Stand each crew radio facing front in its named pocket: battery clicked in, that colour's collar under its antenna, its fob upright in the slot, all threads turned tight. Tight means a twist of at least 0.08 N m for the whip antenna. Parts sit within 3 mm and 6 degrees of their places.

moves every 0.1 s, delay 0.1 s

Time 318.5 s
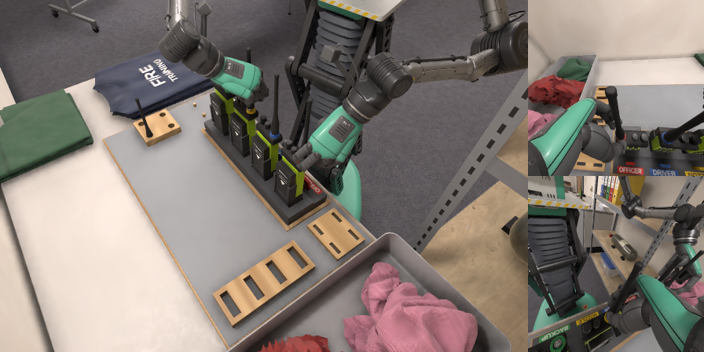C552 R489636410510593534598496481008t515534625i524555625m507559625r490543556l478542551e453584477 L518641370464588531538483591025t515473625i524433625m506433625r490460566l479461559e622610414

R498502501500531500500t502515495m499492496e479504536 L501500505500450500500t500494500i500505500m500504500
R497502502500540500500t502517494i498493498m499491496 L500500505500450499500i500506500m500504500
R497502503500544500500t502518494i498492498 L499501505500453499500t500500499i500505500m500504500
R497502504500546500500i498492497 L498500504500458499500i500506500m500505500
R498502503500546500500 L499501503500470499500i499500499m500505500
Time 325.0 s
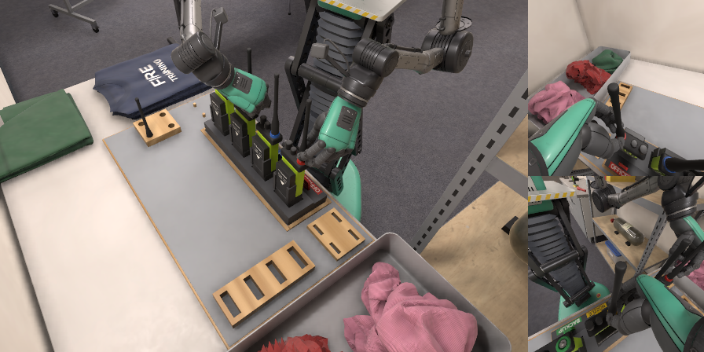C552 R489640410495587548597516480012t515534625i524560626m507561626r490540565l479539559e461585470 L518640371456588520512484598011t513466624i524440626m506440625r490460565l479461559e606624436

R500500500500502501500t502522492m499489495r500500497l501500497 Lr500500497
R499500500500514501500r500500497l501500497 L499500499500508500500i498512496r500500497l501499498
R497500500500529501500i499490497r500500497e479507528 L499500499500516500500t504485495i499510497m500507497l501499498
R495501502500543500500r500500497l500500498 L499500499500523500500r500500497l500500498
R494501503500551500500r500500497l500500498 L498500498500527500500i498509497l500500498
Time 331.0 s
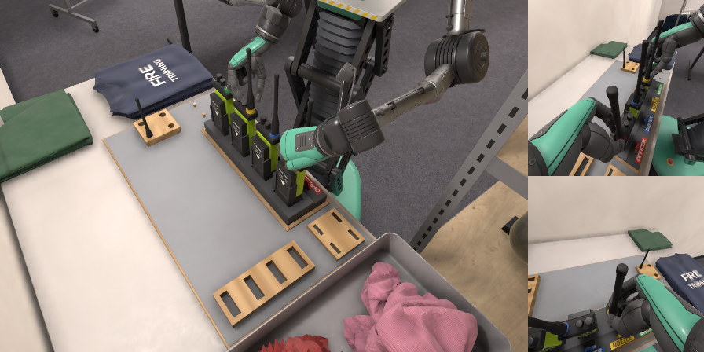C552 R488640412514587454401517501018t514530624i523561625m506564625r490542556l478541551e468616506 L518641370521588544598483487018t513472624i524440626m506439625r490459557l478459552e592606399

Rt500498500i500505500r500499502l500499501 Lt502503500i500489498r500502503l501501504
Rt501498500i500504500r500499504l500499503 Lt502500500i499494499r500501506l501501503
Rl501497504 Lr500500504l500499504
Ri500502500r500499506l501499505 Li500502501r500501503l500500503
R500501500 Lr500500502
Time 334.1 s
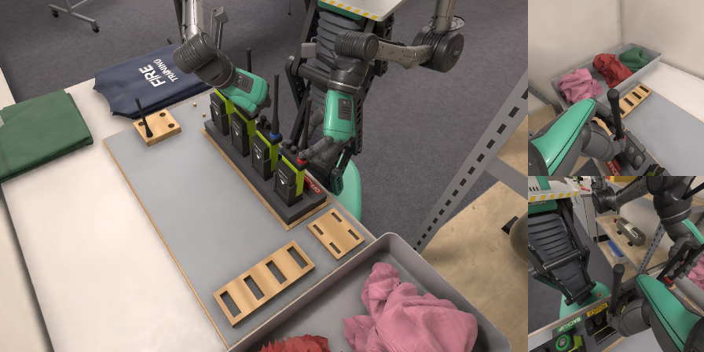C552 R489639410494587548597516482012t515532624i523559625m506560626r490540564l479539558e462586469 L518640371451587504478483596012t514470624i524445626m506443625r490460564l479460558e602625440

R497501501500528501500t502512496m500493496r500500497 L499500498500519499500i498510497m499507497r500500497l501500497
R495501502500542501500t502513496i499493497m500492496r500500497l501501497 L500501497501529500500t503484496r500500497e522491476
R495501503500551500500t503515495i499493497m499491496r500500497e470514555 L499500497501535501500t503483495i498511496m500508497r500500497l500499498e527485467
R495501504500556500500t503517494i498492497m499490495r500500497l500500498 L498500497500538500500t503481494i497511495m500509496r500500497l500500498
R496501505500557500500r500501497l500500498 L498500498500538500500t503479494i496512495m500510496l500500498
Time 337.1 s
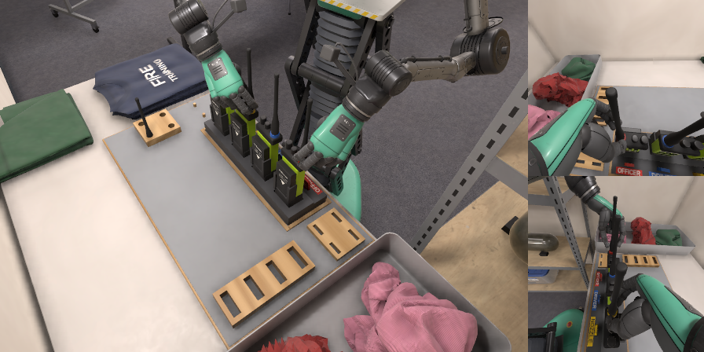C552 R488640410534587535545517413020t515529624i524564625m507564625r490540565l478539559e448593497 L518640370463588531537483591020t515471625i523435625m506437626r490460566l478461560e616617422

R505499496500443500500t500503500i500496500m500495500 L501500503500462500500t501500500i500504501m500506500
R505498497499446500500t500503500i500496500m500495500 L501501504500464500500t500501500i500505500m500506500
R505499499499453500500t500501500i500496500m500501500 L500501504500469499500i500507500m500506500
R503499500500466500500t500499500i500496500m500502500 L499500504501477499500i500507499m500501499
R501499500500482501500i500495500 L498500503500488499500i500507499
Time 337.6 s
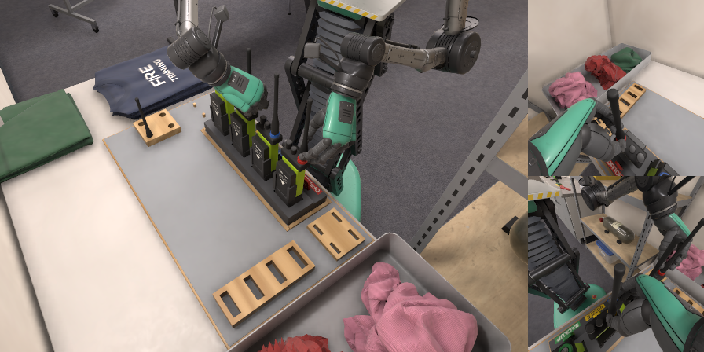C552 R489639410497587548596516477015t515530625i524559625m506561625r490540566l478539560e461587471 L518640371452587506481483597015t514472625i523443626m506443626r490460566l479461560e606623435

Rt500502500i499500500m500499500
Rt500508498i499498498m500496498r500500499l501500499 Lt502490498m500506499l500500499
R499501501500508500500t501511497i499496498m500495498r500500497l501500497 L499500500501505500500t502483495i499506497m500508497r500500497l501500497
R498501501500522500500i499494498m499495498 L499500499501515500500t502485496
R496501501500537500500t501511497i499493498m499495498r500500497l501500497e475511536 L499501497500525500500t502484495i498506497m499508496r500500497l501499497
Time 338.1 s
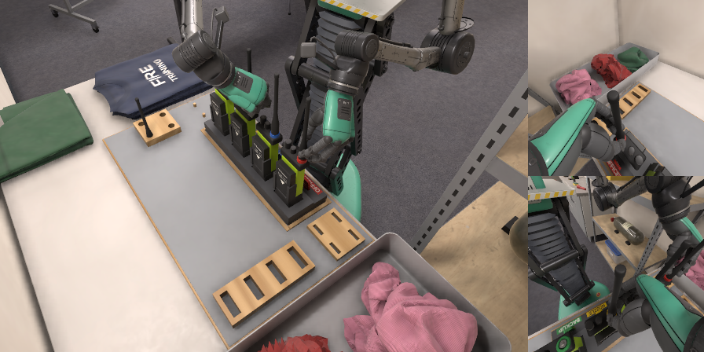C552 R489639410500588548594517470012t515532624i524558625m506560625r490540563l479539557e460587473 L518640371453588509486483598012t514471624i524445625m507443626r490460563l479461557e607623434

R494501502500548500500t502513497m499494498r500500497l501500498 L499500497500533500500m499509496r500500497l501500498
R494501503500554500500t502514496i499493498l500500498 L499500497500537500500t503483495i498507498l500500498
R495501504500557500500t502516495i498492497m500492497r500500497l500500498 L498500498500538501500t503481494i498508497m499511495r500500497l500500498
R496501505499557500500t503517494i498491497m500491496l500500498 L498500498501537501500t503479493i498510496l500500498
R497501506499555500500t503518494r500501497l500501498 L498500498501537501500m499512494r500499497l500499498
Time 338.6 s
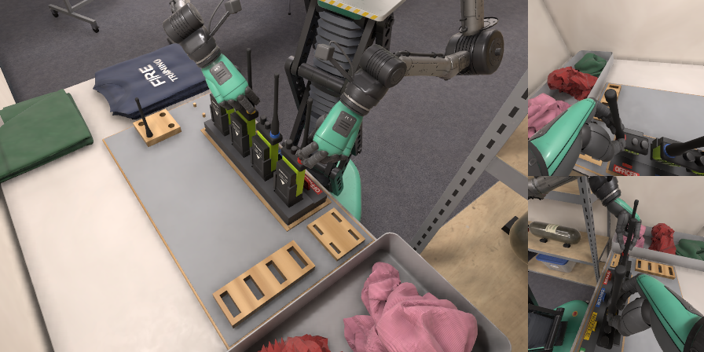C552 R488639410538588529532517407011t514533624i524558625m506560625r490540559l479540554e447594501 L518641370467588535546483587012t514470624i524445625m506443626r490460560l479460554e616616420

R499501506500554500500l500501498e498509547 L497500498500537500500l500499498
R500501506500553500500i498490496m499490495e508517537 L497500498500536500500
R501501506500554500500r499501499l500501499e515522527 L497500499500536500500r500499499l500499499
R502502506500555500500 L497500499501537501500
R503501505500556500500 L497500500501538500500
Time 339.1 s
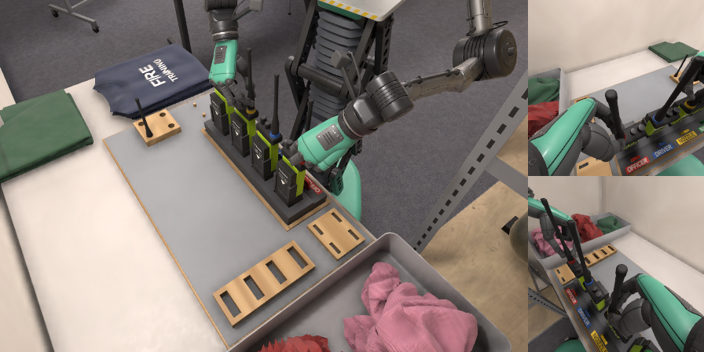C552 R488640411546588485442517420011t514533624i524558625m506560625r490541557l478541552e450602518 L518641370495588548590483541011t514470624i524445625m507443626r490459557l478459552e609609405

R504501504500557500500r500502499l500501499 L496500500500538500500r499499499l500500499
R504501503500555500500t502511496i498494498m500493497r500501500e540532475 L496499501500536500500t502486496i498506498m499508496
R504500502501549500500t501503499i500499499m500498499r500499500l500499500e539526470 L497499501500532500500t500497499i500501499m500502499r501500500l500500501
R504500501501539501500t500499500i500501500m500501500l500499501e533518471 L498499501500525500500t500501500i500499500m500499500r501501501l500500501
R503500501501522501500t500499500i500501500m500502500 L499499501500514500500t500502500i500499500m500498500
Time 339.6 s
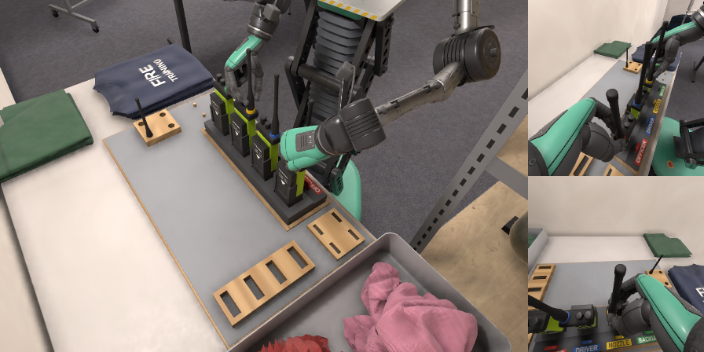C552 R488640412518588455402517494013t513532624i525559625m506561625r490541557l478541551e468616509 L517641370523587543597483483014t514471624i524443625m507442626r491459557l478459552e594602396

Rt500498500i500502500m500503500 L500499500500505500500t500502500i500499500m500498500
R500500501500501500500t501498500i500502500m500503500 Lt500503500i500498500m500497500
Rt501495500i500507500m500505500r500500502l501500501 Lt500506500i500491499m500491500r500500502l500500501
R500500500t501496500r500500504l501498503 Lt501503500i500490499m500492500r499500504l501502503
Ri499505500l501498503 Lt501500500i499493500r499501503l500501503
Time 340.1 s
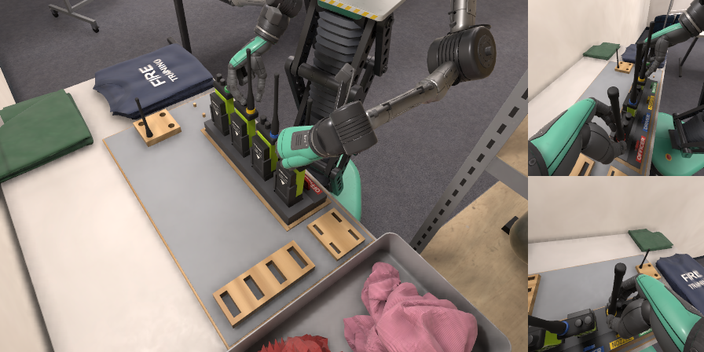C552 R488640412514588454401517501024t514527624i525566625m506566625r490541559l478540553e470617507 L517640370524587542596483479027t514476624i524435625m507434626r491459559l478459553e592602395

Rm501501500r500500506l501499505 Lt501498500r499499504l501502503
Lt500498500r500500504l501502503
R499500500500489500500r500500504l500500503 L501500500500491500500i500501500r500499503l501501503
R498500500500474500500l500500502 L502500500500480500500t500499500r500500502
R496500499500459500500 L504501500500469500500r500500502l500500501
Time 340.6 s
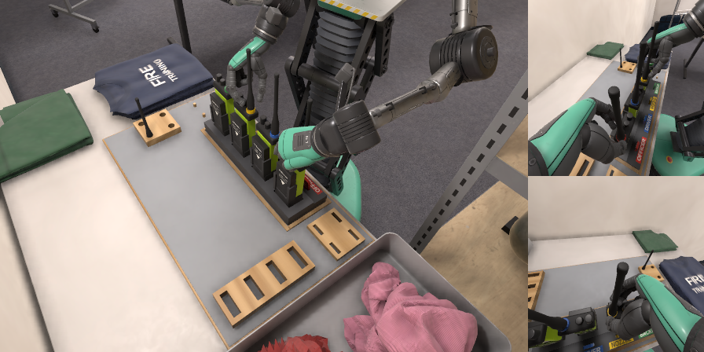C552 R488640411522588457403516485026t514526624i524568625m507567625r490540565l478539559e466615511 L517641370519587545598483492027t515474624i524433625m507432626r490459564l479461558e596603397

R496500498500449499500r500500501e459471527 L505501500499462500500l500500501
R497500497500445499500e459465520 L505501500499458500500r500501501l500500501
R497499496500444499500 L505500500500457500500e535514528
R497499495500444499500 L504500501501458500500
R497498495499445499500 L504501502501458500500
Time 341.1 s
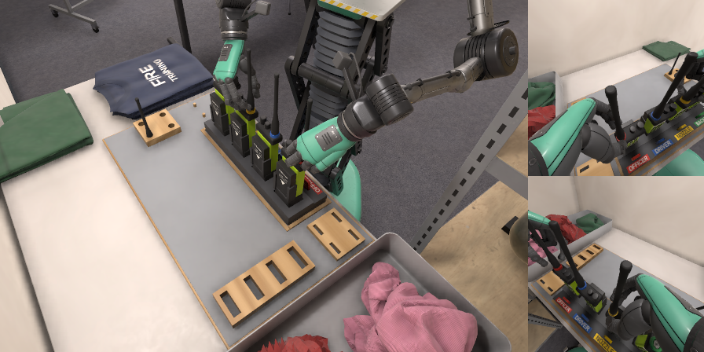C552 R488641411547588494456518412026t514526624i524568625m507567625r490540566l479539559e448599516 L518641370485588545579483559027t515474624i524433625m507432626r490460566l479461559e614610410

R498498494499446499500 L503500502500458500500
R500498494499445499500t501499500 L502500503500458500500m500501500
R502498495499444499500t501504500i500496500m500496500 L502500503500458500500t500495500i500505500m500506500
R503498495499444499500 L502500503501457500500
R504499496500443500500i500496500m500496500 L501501504501457500500t500495500i500505500m500506500
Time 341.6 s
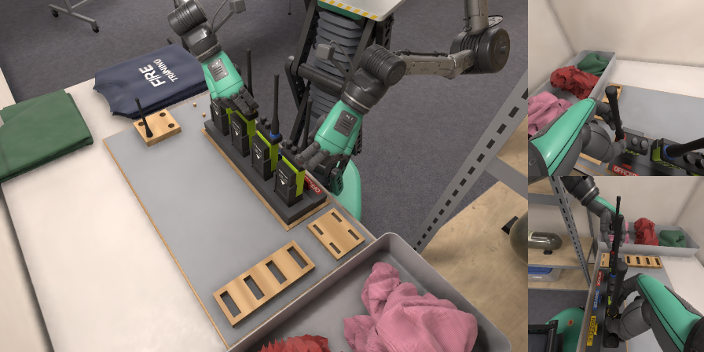C552 R488640410533587536549517414021t515529624i524565625m507564625r490540566l479539559e448593496 L519641371457587522517484597019t515471624i524436625m507437626r490460566l479461559e616618426

R505499496500443500500t500503500i500496500m500496500 L500501505501457499500t500501500i500505500m500506500
R505499497500448500500i500496500m500496500 L499501505501460499500i500505500m500506500
R504499498500455500500t500503500i500495500m500495500 L499501504500465499500i500505500m500506500
R503499500500469500500t500498500i500495500m500495500 L498501504500476499500i500505500m499501499
R501499501500485500500i500497500m500501500 Li500505500
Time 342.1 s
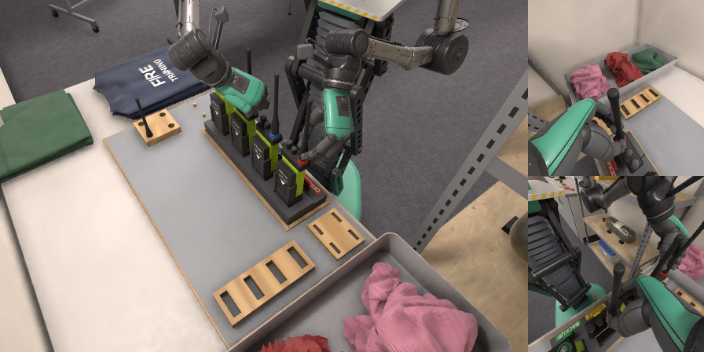C552 R489640409496587549596516479014t516530624i524559626m507559625r490540566l479539559e462587470 L519640371452587492456484588015t514473625i524443626m507443626r490460566l479461559e601625438

Rt500508498i499498499m500498499r500500499 Li500506500
Rt501516496i499494497m499494497r500500497l501500497 Lt501492499i499503499m500505499
R498501500499511500500m499494497 L499501500501508500500t502485496i498506497m500509497r500500497l500499498
R497501500500527500500m499493497r500500497 L500501498501520500500t502481494i497508496m500510496l501500497
R495501502500542501500t502513496i498494498m500492497r500500497l501500498 L500501497500533500500t502481494m499510495r500500497l501499497
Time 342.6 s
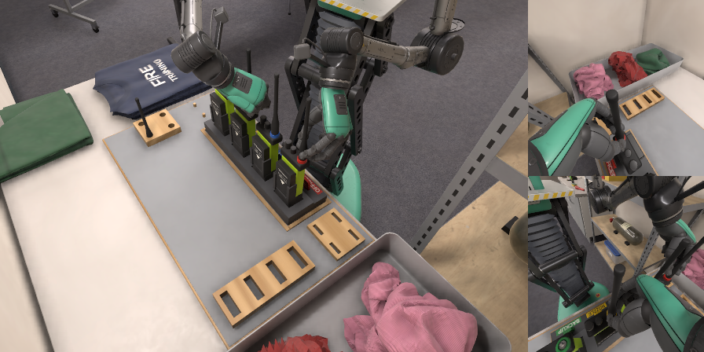C552 R489640410502587548593516467012t515532624i524558625m506559625r490540563l479539557e459588474 L518640371452587498465483592012t515471624i524445626m506443626r490460564l479461557e603624436

R494501503500553501500t502515495i498493497m500491496l501500498e470516557 L499500497500541500500t502480494i498509496m499511495r500500497l501499498
R494501504500558500500t503517494i498492497m500490495r500500497l500500498e472514565 L498500497500545500500r500500497l501499498
R495501506500560500500t503518494i499491497l500500498e478511566 L498500497500547500500r500500497l500500498
R497501506500559500500m499489495r500501497l500500498e485507562 L498500497500546501500t503480493r500500497l500500498
R499501507500557500500i498491497l500501498e497513555 L498500498500545501500
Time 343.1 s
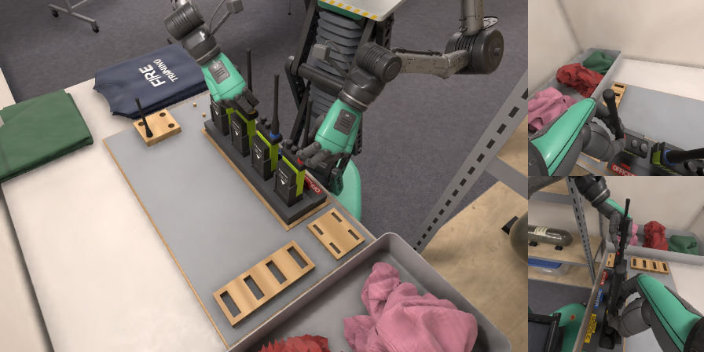C552 R488640410541588525522517404011t514532624i524558625m507560625r490540559l479539553e446594504 L518641370465588532540484590011t514470624i524445625m506443626r490460560l479460554e617615420

R500501507500556500500e513526546 L497500498500544501500r500499498l500499498
R501502506500557500500r500501498l500501499e522531535 L497500498500544500500
R502502506500558500500 L497500498501545500500
R503502506500559500500 L496500499501546500500m499512494r500499499l500499499
R503502504500559500500t504518494r499501499l500501499 L496500500500546500500
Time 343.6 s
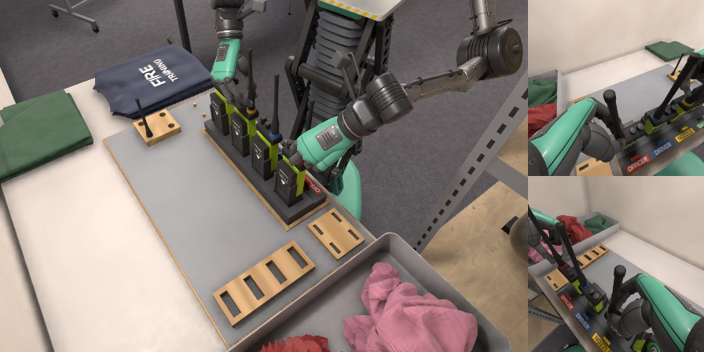C552 R488640411543588478431517430011t514532624i523558625m506560625r490542556l478541552e456608519 L518641370498588548592483535011t515470624i524445625m506443625r490459557l478459552e609607403

R504501503501560500500 L496500501500546500500
R506501502501557500500t502510497i499495498m500494497r500501500e548528467 L496499501500544500500t501489497i499505498m500506497
R506501501501550501500t500501500i500499500m500499500r501499500l500499501e544519464 L497499501500539500500t500499500i500501500m500501500
R505500500500537501500t500499500i500501500m500501500e534511470 L498499500500528500500t500501500i500499500m500499500
R503500500500520500500t500499500i500502500m500502500 L499499500500514500500t500501500i500499500m500498500
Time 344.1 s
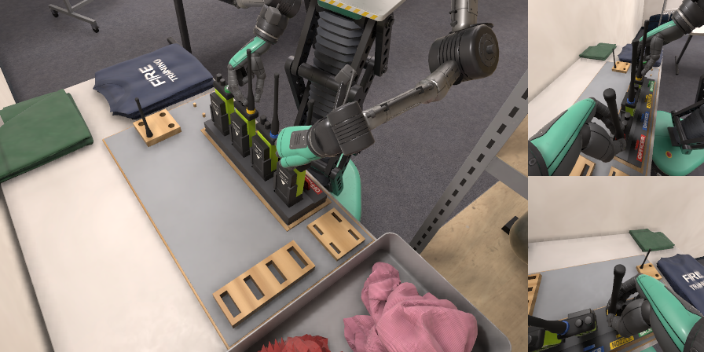C552 R488640412510588453402517511014t514531624i524559625m506560625r491541556l478541552e478620506 L518641370529588538593483466014t515472624i524444626m505443625r490459557l478458551e589599393

R500501500501499500500t501498500i500502500m500503500 L500499500500499500500t500502500i500498500m500497500
R498500500501478500500t501498500i500503500m500503500 L502500500500483500500t500503499i500498499m500497500
R497500500500461500500t501496500i500506500m500507500r499500503l501500502e463487529 L503500499500469500500t500505500i500490499m500491500r500501502l501502502
R496500499500449499500t500498500i500506500r499499504l501500503 L504500498500460500500t500503500i500489499r500501506l500501503
R496499498500443499500t500498500m500503500r500499507l500499503 L505500499500455500500t500499501i499492500m501495500l500501503e544517523
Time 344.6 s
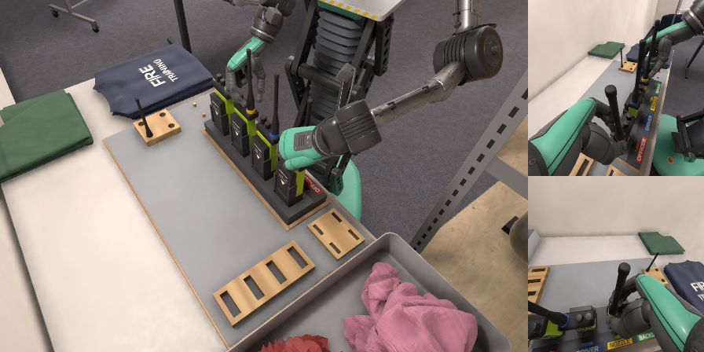C552 R488641411528588462406517470024t515527624i524565625m506567625r490541559l478540554e467616514 L518641370515588545599483499027t515476624i524434625m505434625r491460559l479460553e600603397

R496498497499441499500l501498503 L505500500500454500500t500498500i499498500l501502503
R497498496499441499500r500500504l501498503 L505500500500454500500i500501500r500500502l501501505
R497498495499442499500 L504500501501455500500r500500502
R498498494499443499500r500500502l500500502 L503500502501456500500
R499498494499444499500r500500502 L503500502501456500500r499500502l500500501
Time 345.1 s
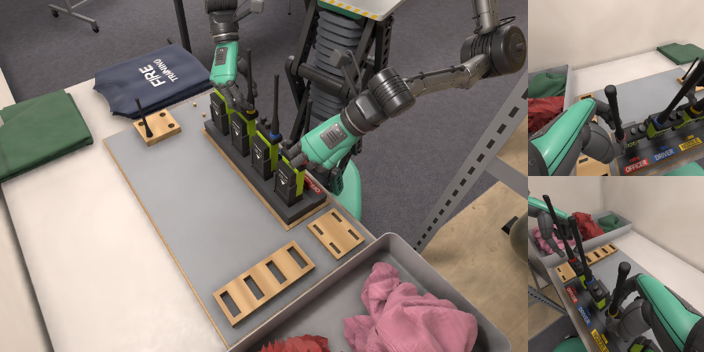C552 R488640411548588505478518404026t514526624i524567625m506568625r490540565l479538558e450601515 L518641370477588542568484571027t515474624i524432625m506433625r491460564l479461559e618609411

R501499494499443499500t501503500i500497500m500497500l500501502 L503500503500456500500t500497500i500503500m500504500e504519532
R502499494500442499500t501504500i500496500m500495500 L502500504500455500500t500496500i500504500m500505500r500500501
R503498495500441499500i500496500 L501500504501454500500t500496500m500505500
R505498496499440500500t500503500i500495500m500495500 L501500504501454500500t500496500i500504500m500505500
R506499497499442500500t500503500i500495500m500495500 L500501504501455499500t500496500i500504500m500505500
